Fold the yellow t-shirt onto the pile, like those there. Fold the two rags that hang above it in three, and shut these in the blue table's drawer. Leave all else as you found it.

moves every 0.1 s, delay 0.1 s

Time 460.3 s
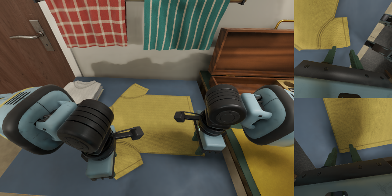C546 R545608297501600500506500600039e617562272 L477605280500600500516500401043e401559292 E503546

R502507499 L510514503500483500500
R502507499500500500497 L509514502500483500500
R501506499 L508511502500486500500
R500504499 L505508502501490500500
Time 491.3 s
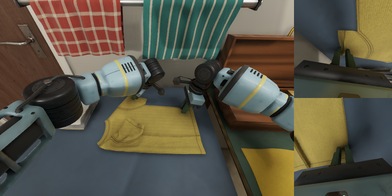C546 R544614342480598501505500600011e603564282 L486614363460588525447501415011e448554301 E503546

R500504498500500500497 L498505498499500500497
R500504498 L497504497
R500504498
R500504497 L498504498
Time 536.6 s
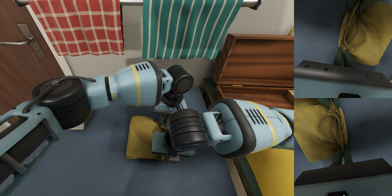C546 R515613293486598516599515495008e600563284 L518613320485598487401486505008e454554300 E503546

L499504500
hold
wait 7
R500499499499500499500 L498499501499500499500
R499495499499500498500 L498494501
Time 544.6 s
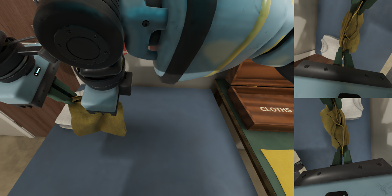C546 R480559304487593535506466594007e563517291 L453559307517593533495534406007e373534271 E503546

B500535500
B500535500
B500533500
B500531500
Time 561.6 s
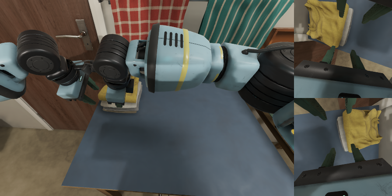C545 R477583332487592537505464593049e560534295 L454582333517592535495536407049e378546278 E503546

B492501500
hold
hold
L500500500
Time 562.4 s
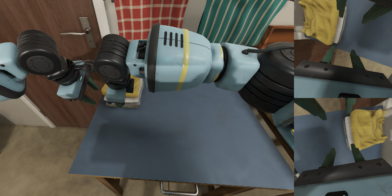C546 R477583332487592536506464593049e559534295 L454582333517592535495536407049e378546277 E503546

R508493504505501499500 L503493504505499500500
R513489506508501498500 L506490507509499501500
R516486508511501498500 L507487509511499501500
R520484511513502497500 L508484511513498501500
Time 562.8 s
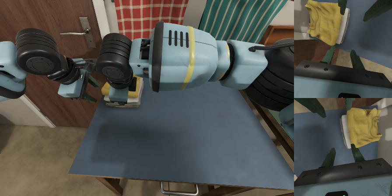C546 R482578334489587547506453588049e564530294 L456578336515588546496547412049e379545278 E503546

R522482513515502497500 L510482513516498502500
R522481513516502497500 L510482514516498502500
R522482513516502497500 L509483514516498501500
R521483514515502497500 L508484515516498501500
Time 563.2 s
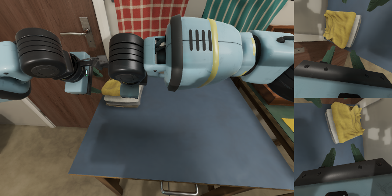C546 R491571339494576565506436576049e571525293 L460571341512577563497564423049e382544281 E503546

R520484514515503497497e511488496 L508485515516498502497
R520486515516503496500e510489496 L508486515516498502500
R520487515516502496500e510494497 L507487515516498501500
R519490515515502497500e510495497 L507490515516498501500
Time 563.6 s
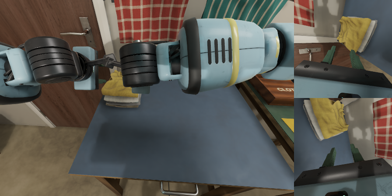C546 R500564346501559581505419559046e576521291 L463564348508559580497581441046e385545284 E503546

R518491515515502497500e507497498 L507491515516498501500
R518492515516502497500 L506493515516498501500
R517494514516501498500 L506493515517499500500
R516495515516500499500 L507495516517500500500e507509504
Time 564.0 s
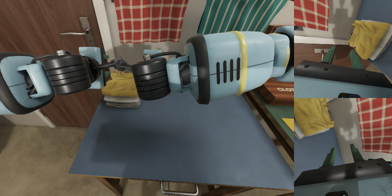C546 R508560352505537593502407537046e580521291 L466560354506538592498593462046e389549286 E503546

R515495516516500499500 L506495516516500500500e507507504
R515495516516500499500 L507495516516500499500
R515495516516500499500 L506495517516500499500
R514495516516500499500 L505494517516500499500
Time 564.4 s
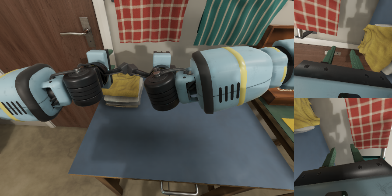C546 R515558359506514599501401514046e583524291 L469558361506514599499599486046e392553288 E503546

R514495517516500499500e503508501 L506494517517500499500
R514495517517500500500e502507501 L505495517517500499500
R513495517517500500500 L505495517516500500500
R512495517516500499500 L504495517516500500500
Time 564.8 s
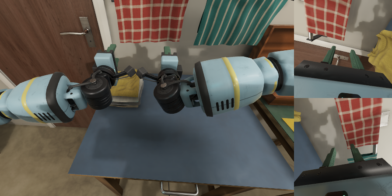C546 R521555366506488599500401488046e584528291 L472555369505489599501599511046e396558289 E503546

R511495517515500499500 L504495517516500499500
R510496515514500499500 L504497516515500499500e514508505
R508497513513499499500 L504497513513501499500
R506498510510499499500 L503498509510501500500
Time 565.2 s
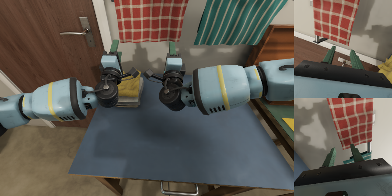C546 R526554373506466594498406466046e583534292 L474553376505466594502594534046e402562292 E503546

R504499507506500500500 L501499506506500500500
R502499503503500500500 L500498503503500500500
L500499501
R500500500
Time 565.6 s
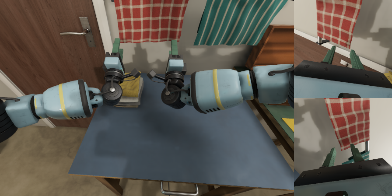C546 R528553376505458591498409458046e582536293 L474553379506458591502591542046e404564292 E503546

hold
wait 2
L499500501
hold
hold
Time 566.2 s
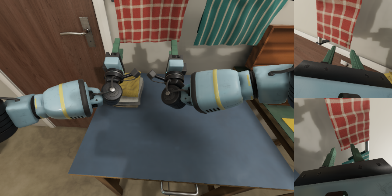C546 R528553376505459591498409459046e582536293 L474553379506458591502591542046e404564292 E503546

L500499500
hold
hold
R501499502 L501501501
R503499503 L502501502
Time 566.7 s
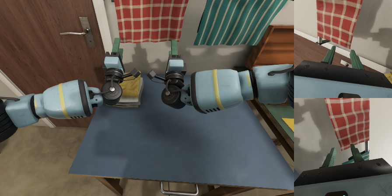C546 R528553376505459591498409459046e582536293 L474553379506458591502591542046e404564292 E503546

R504498505 L503501504
R505497506 L504500506
R505497507500501500500e504503499 L504500507
R505497508e505506499 L504500507
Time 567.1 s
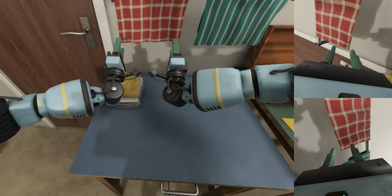C546 R530552378505458591497409459046e583536293 L475553381506458591502591542046e407564293 E503546

R505497509 L504501508500499499500
R505496510 L503500509
R503496510 L502500509500500500500
R501496510 L501499509
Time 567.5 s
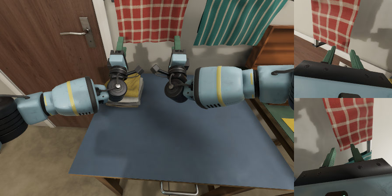C546 R532551382506458591497409459046e583537292 L477553385505458591503591542046e410564294 E503546

R500496510 L501498510
R501496511 L501496511
R501496509 L500495509
R500495505 L500494506
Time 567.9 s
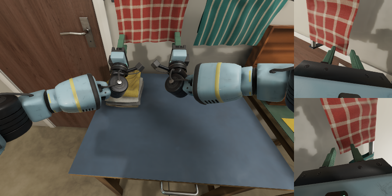C546 R532549387506458591497409459046e582538293 L477552389505458591502591542046e412563295 E503546

R499493503 L500492503
R500491501 L500492501e500493502
R500492500 L500493500
R500495500 L500494500
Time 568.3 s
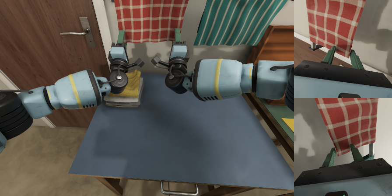C546 R532546388506459591497409459046e582536293 L477549391505458591502591542046e412561296 E503546

R500497501
hold
R500500500
hold
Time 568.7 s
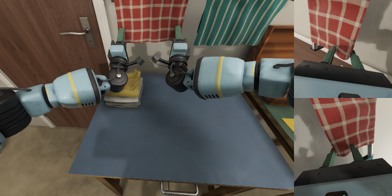C546 R532545388506459591497409459046e582536293 L477548391505458591502591542046e412561296 E503546

hold
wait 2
R500501500500500501492 L500501501500500500493
R500501501500500501490 L500502501500500500490
R500501501500500500490 L501502501500500500492
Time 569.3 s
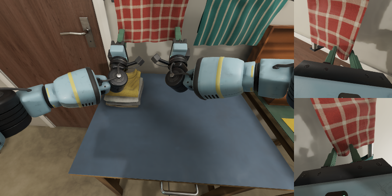C546 R532545388506459591498409459036e582536293 L477548391505458591502591542036e412561296 E503546

R500501501500500500487 L501502501500500500487
R500502500 L500502501
R500502500500500500492 L500502501500500500492
R500502501 L500502501
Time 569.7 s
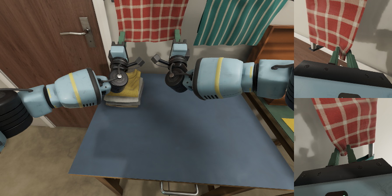C546 R532546389506459591498409459015e582537293 L477549391505458591502591542015e413561296 E503546

R500501501500500500494 L500502501500500500494
R500501501
R500502500500500500495 L500502500500500500495
R500502500500500500495 L500502501500500500495
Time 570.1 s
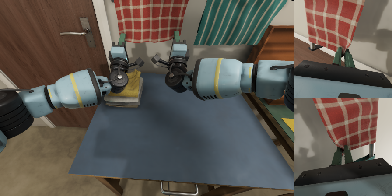C546 R532546389506459591498409459002e582537293 L477550392505458591502591542009e413562296 E503546

R500502501 L500502501500500500495
L500501500500500500495
L500500500
hold
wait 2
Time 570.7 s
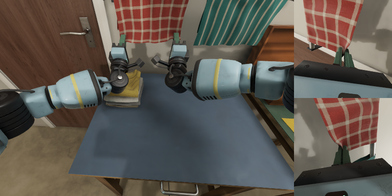C546 R532547389506459591498409459002e582538293 L477550392505458591502591542008e413562296 E503546

hold
hold
hold
hold
R499499495499500500500e500494500 L500499496499500500500
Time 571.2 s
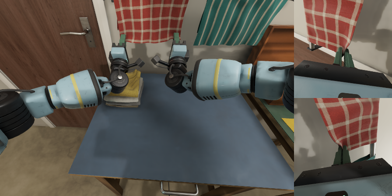C546 R532547389506459591498409459002e582538293 L477550392505458591502591542008e413562296 E503546

R499497490498500500500 L500497491498500500500
R499494484497500499500 L499494485497500500500
R499493480496500500500 L499492481496500500500
R499491477495500500500 L499490478494500500500e484490496
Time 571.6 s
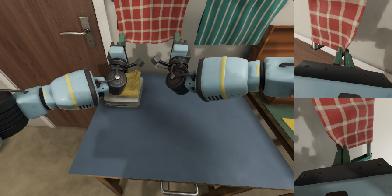C546 R532545383506463593498407463002e586533291 L477548386505463593502593537008e409561295 E503546

R498489476494500500500 L499488476494500501500e484487496
R498487476493499500500 L499487476493501501500
R499487477493499500500 L499486478493501500500
R499486479491499500500e513479490 L499484479491501500500
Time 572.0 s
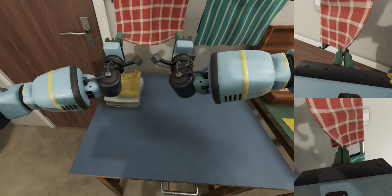C546 R531539372505472596498404473002e592526288 L477543375506473596502596527008e402556293 E503546

R499484481489499500500e511476489 L499482480489502501500
R499482481489498500500e513476487 L499481481489502501500
R499482481489498500500 L499480482489502501500
R499481483488498500500 L499479483488502501500
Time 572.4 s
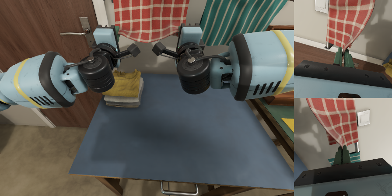C546 R530532363502489599498401489002e598515283 L476534367509489599501599511008e397547291 E503546

R499479484488498501500 L499477484488502501500
R499479484488498501500 L499477484489502501500e496474497
R499479484488498500500 L499477484489503501500e497472496
R499479485488498500500e509490489 L500477485488503501500
